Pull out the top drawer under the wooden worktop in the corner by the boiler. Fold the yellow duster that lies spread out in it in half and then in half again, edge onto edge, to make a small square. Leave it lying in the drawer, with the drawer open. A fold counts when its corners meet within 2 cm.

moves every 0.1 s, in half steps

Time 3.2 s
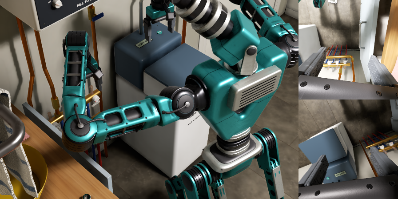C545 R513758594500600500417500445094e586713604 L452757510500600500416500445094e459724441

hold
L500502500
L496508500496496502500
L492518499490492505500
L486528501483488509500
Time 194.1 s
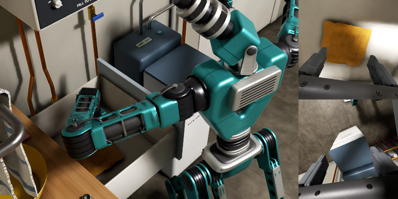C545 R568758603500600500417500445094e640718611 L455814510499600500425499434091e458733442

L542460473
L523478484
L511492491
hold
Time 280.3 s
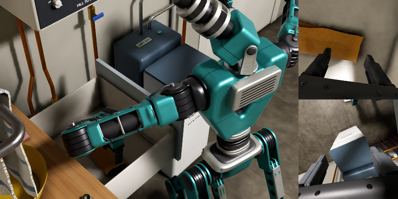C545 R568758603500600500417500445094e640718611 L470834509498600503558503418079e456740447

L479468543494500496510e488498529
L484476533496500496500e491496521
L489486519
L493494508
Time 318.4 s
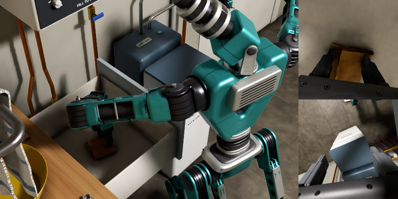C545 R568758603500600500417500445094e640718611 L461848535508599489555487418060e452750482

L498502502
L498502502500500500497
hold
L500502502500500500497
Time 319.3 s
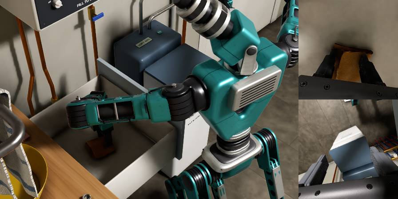C545 R568758603500600500417500445094e640718611 L461848535507599490555488418051e452750482

L498498500510500507503
L498498500513500509500
L500498500513500509500
L500498500513500509500
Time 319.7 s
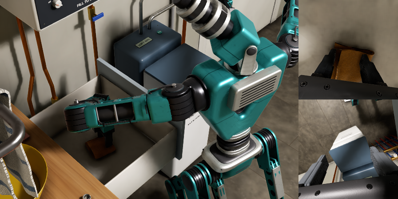C545 R568758603500600500417500445094e640718611 L460847535500600499556499417054e452749477

L500498500515500511497
L500498498517500513500
L500496498519500513500
L500496500519500511500
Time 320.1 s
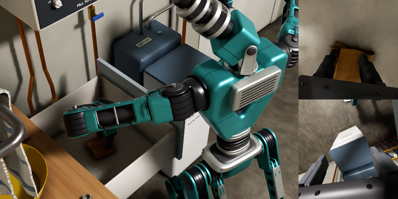C545 R568758603500600500417500445094e640718611 L460846535491599513555516418051e452748471

L500498500515500509500
L500500500510500507500
hold
L500502500502500500503
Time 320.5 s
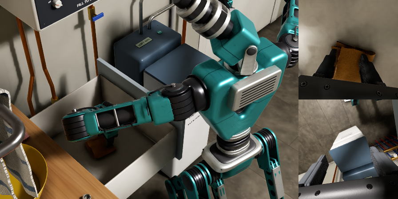C545 R568758603500600500417500445094e640718611 L461846535487597519554523419051e452748468

hold
hold
L500502500
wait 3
L500498500496500498500
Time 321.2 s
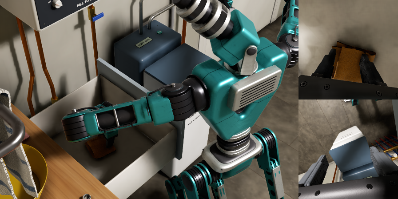C545 R568758603500600500417500445094e640718611 L461845535487597520554523419054e452748467

L500492500494500498500
L500488500494500498500
L500484500492498495508
L500482500489500491500
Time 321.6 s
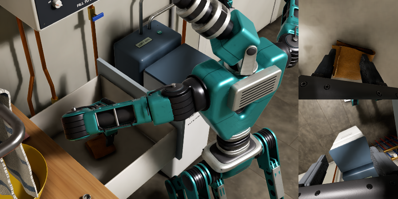C545 R568758603500600500417500445094e640718611 L461843535489598516555519419054e452747468

L500482498485500489521e495484518
L500480496481500487500
L502478494479500487517
L502482496483500489500
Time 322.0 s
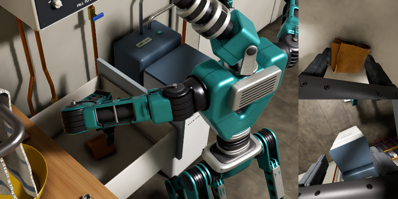C545 R568758603500600500417500445094e640718611 L461839534498600503556503417077e451744472

L502490498489500491500
L502496498
hold
hold
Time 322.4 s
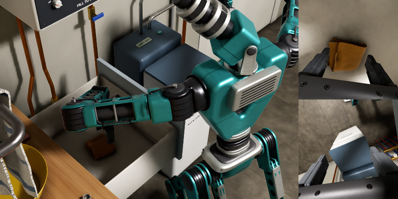C545 R568758603500600500417500445094e640718611 L461837534503600496556495417080e451744474

hold
hold
L490502499502500502497
L480504501504500502500
L472504500506500504500
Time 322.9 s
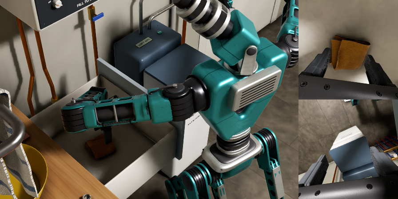C545 R568758603500600500417500445094e640718611 L458838534502600498556497417077e451744473

L466506500508500505497
L464506500508500505500
L464506500508500507497
L470504500506500504500
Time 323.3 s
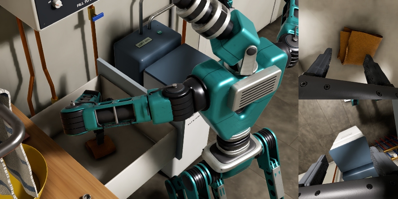C545 R568758603500600500417500445094e640718611 L451839534498600503556503417071e451744470

L478502500504500502497
L488502501504500502500
L496500500502500502497
hold
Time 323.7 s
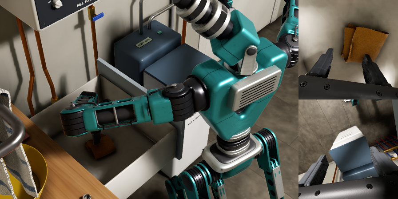C545 R568758603500600500417500445094e640718611 L448839534497600505556506417065e451744469

L500500500500500500497
L500502500
L502508500496500498500
L502512500494500496500
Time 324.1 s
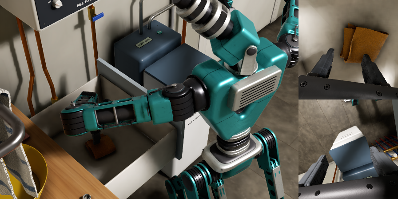C545 R568758603500600500417500445094e640718611 L448840534498600504556504417062e451744470

L502516500494500496500
L502518500494500496500
L502518500494500498497
L502516500
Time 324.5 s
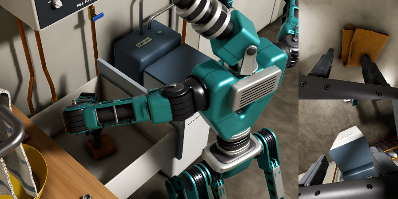C545 R568758603500600500417500445094e640718611 L449843534500600500556500417062e451746474

L502512500
L500510500
L500508500502500500500
L500508498504500502500
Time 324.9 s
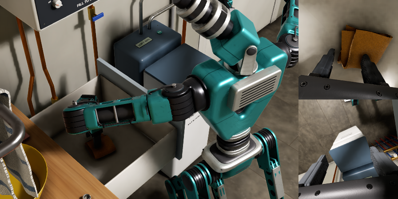C545 R568758603500600500417500445094e640718611 L449846534500600500556500417059e452747475

L500506498
L502506500502500502500
L502506500502500500500
hold
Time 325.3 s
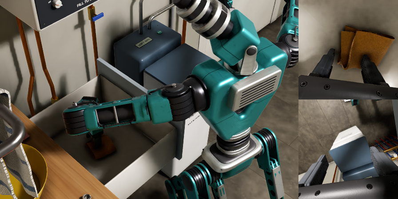C545 R568758603500600500417500445094e640718611 L449847534499600502556502417059e452748474

hold
hold
L500502498496500498497
L500504496490500495500
L502504496488500493500
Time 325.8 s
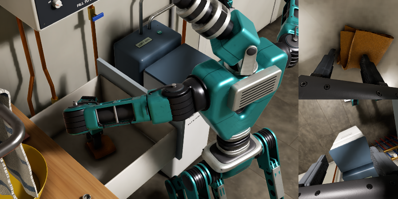C545 R568758603500600500417500445094e640718611 L449848533501600498556498417056e452748475

L502502496490500493497e499496520
L502502496
L502500498500500500497
L502500496
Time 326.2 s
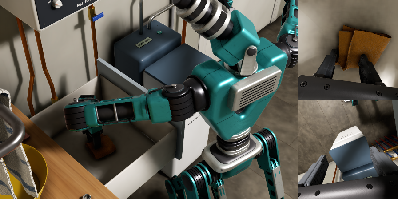C545 R568758603500600500417500445094e640718611 L450848532504600494556493417050e452748478

L502500498504500502497
L502500498506500504500
L502500498508500505497
L502500496508500505500
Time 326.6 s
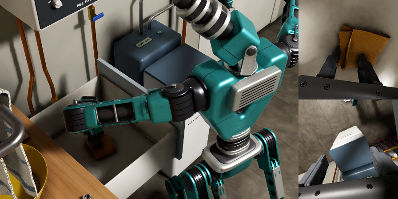C545 R568758603500600500417500445094e640718611 L450847532501600498556498417044e451747475

L502500498508500505497
L502500496506500504500
L500500498508500505497
L500500498508500505500
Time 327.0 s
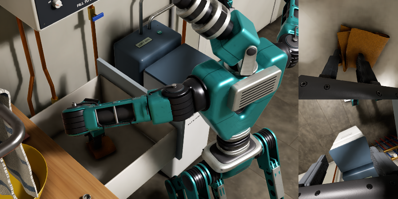C545 R568758603500600500417500445094e640718611 L451847532498600503556503417038e451746472

L502500498508500505497
L502500496506500504500
L500500498506500504497
hold
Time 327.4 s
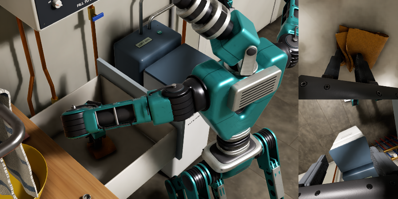C545 R568758603500600500417500445094e640718611 L451847531494599509556510418032e452746469

L500502500500500500497
hold
hold
L500500498502500502497
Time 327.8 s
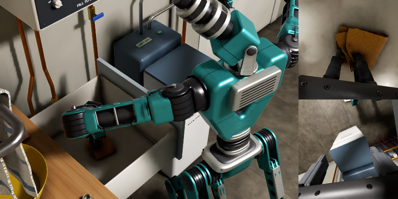C545 R568758603500600500417500445094e640718611 L451847531494599509556511418030e452746469

L502500496504500502500
L502502494504500502497
L502502494504500502500
L504502494502500502497
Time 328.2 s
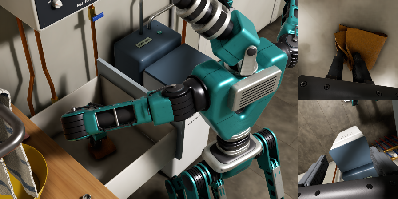C545 R568758603500600500417500445094e640718611 L451847530492599512556514418024e452746466

L504502494
L504500494496500498497
L505500492490500493500
L504500494490500493497
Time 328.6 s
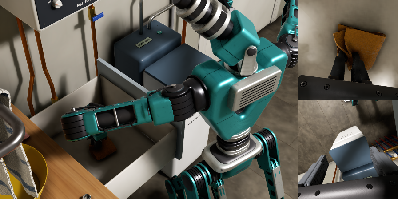C545 R568758603500600500417500445094e640718611 L452846529494599509556511418019e452746467

L504500496492500495500
L502500500496500496497
hold
L500500500500500500497
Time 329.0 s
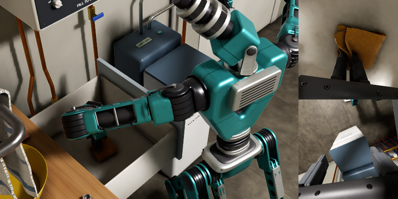C545 R568758603500600500417500445094e640718611 L453846528497600506556507417013e452746468

hold
L500500498500500500497
hold
hold
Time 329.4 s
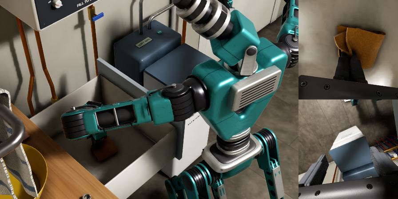C545 R568758603500600500417500445094e640718611 L453846528496600506556507417008e452746467

hold
L500492500498500500500
L500484498496500498500
L502476500496500496500
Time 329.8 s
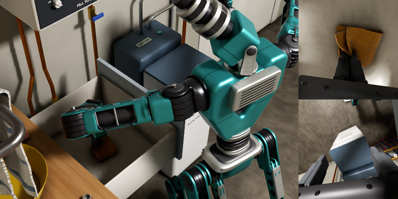C545 R568758603500600500417500445094e640718611 L453844528497600504556505417008e452745467

L502472498494500496500
L502472494494500498500
L505472490496500498500
L509472487
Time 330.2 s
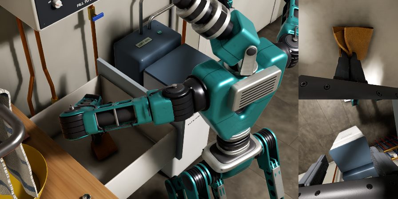C545 R568758603500600500417500445094e640718611 L454837526500600501556501417008e451742465

L513470483498500498500
L516472477
L518478473500500500500
L520490469502500502500
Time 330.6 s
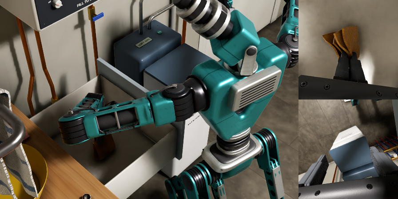C545 R568758603500600500417500445094e640718611 L457832521500600501556501417008e452740458

L522502469502500502500
L518508473502500502500
L513506481
L509504489502500500500
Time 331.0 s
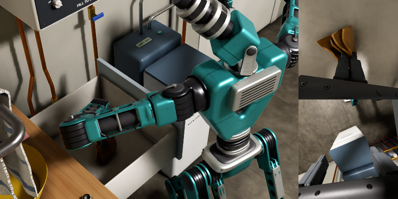C545 R568758603500600500417500445094e640718611 L461833516498600502556503417008e454739453

hold
hold
hold
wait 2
L498500504504500502500
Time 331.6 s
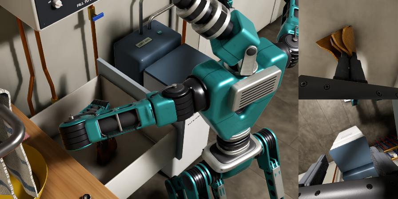C545 R568758603500600500417500445094e640718611 L461833516498600503556504417008e454739452

L493502508510500507500
L489504509515500511500
L489506511521500513500
L491510507519500513500
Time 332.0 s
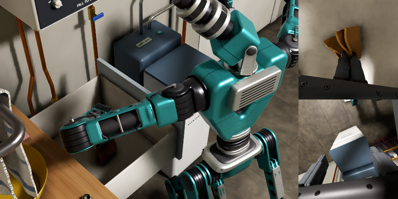C545 R568758603500600500417500445094e640718611 L459834518490598516555519419008e455739450

L498514502511500509500
L502518498506500504500
L504520496504500502500
L505520492504500502500
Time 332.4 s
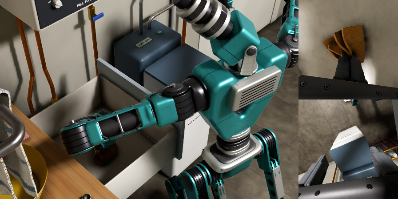C545 R568758603500600500417500445094e640718611 L460838517486597520555524420008e455740449

L505518490e500502504
L507518488e498498506
L507516490e500504504
L507516488
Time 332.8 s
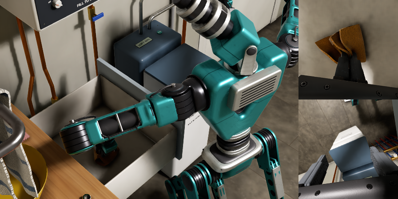C545 R568758603500600500417500445094e640718611 L461842515486597521555525420008e455740450

L509514487
L509514487
L507514488
hold
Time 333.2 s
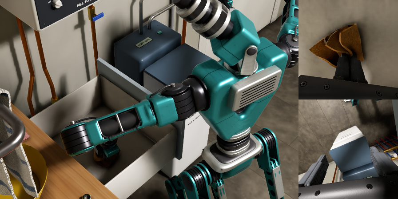C545 R568758603500600500417500445094e640718611 L463844513486597522554526420008e455741449

hold
hold
hold
L498502498496500498500
L496498500492500495500
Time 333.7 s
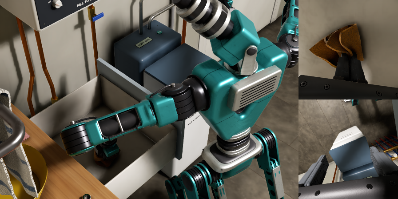C545 R568758603500600500417500445094e640718611 L462844513487597520554524420008e455741449

L496494504488500493500
L493490508486500493500
L493492510487500491500
L493492512487500489500
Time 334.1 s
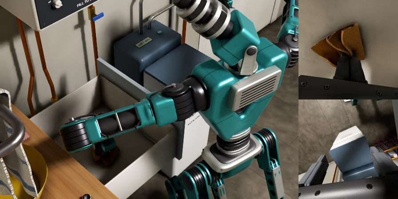C545 R568758603500600500417500445094e640718611 L461842514492599512555515418008e454741452

L491494513483500489500
L491498515481500487500
L491502515481500487500
L489502515481500487500
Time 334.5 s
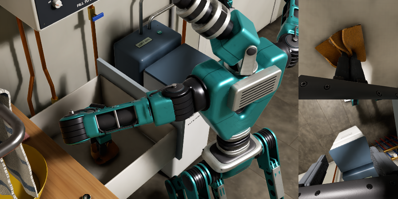C545 R568758603500600500417500445094e640718611 L459842517501600499556498417008e452742460

L489500517479500487500
L489500517481500487500e494508552
L491502513483500489500e497508548
L493504512483500489500e499510548
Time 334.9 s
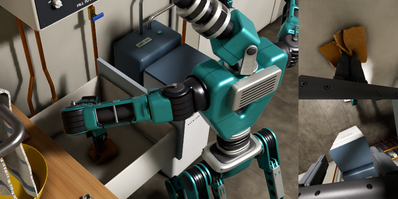C545 R568758603500600500417500445094e640718611 L457842521512598482555479419008e451744471

L493506512485500489500e501512544
L491506511485500491500e503514540
L491506509485500491500e503512544
L493506510487500491500e505514540
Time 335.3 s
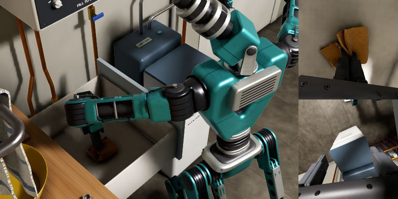C545 R568758603500600500417500445094e640718611 L455844524519594471553465423008e452747481

L495504510489500491500e506512532
L498504506490500493500
L498502504
hold
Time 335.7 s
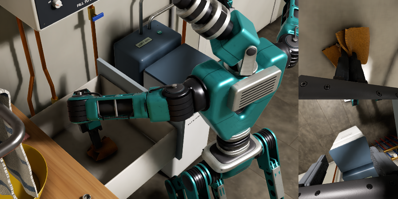C545 R568758603500600500417500445094e640718611 L454844525523591466551459425008e453749486

hold
L500502500
L500502500500500500504
L500500500
L500498500500500500509
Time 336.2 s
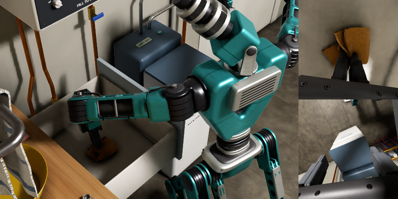C545 R568758603500600500417500445094e640718611 L454844525523591466551459424012e453749486

L500496500
L500496500500500500508
L500496500
L500494500500500500510
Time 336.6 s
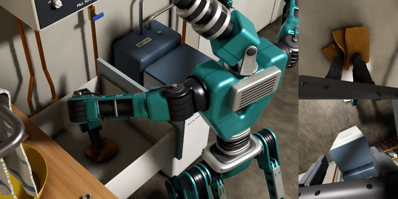C545 R568758603500600500417500445094e640718611 L454844525523591466551459424025e452748486

L498494500
L498494500500500500511
L500494502
L500492502500500500511
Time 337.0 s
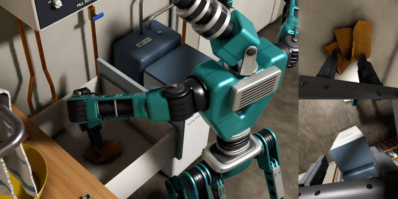C545 R568758603500600500417500445094e640718611 L454842525523591466551459424045e452748485

L500492500
L500494500500500500511
L500494500
L500492500500500500504
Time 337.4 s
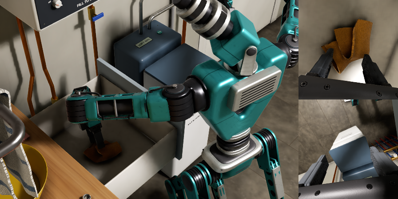C545 R568758603500600500417500445094e640718611 L454840525523591466551459424065e452747485

L502488500504500502500
L504482500510500507505
L506474500513500509500
L506470500515500509505
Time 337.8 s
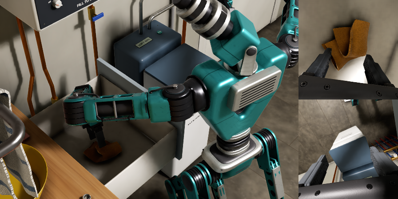C545 R568758603500600500417500445094e640718611 L455836525519594472553466422073e451744479

L506470500515500511500
L508470501515500511500
L506476500513500509500
L504482500510500505500
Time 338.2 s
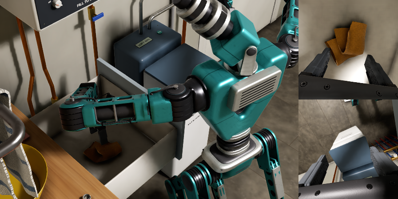C545 R568758603500600500417500445094e640718611 L456830525511598484555480419078e450740470

L502490502504500502500
L500498500500500500503
L500500500500500500500
hold
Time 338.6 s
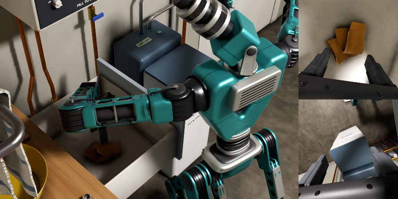C545 R568758603500600500417500445094e640718611 L457829525510598486555482419081e450739469

hold
hold
L496508502500496500497
L490514503500492500500
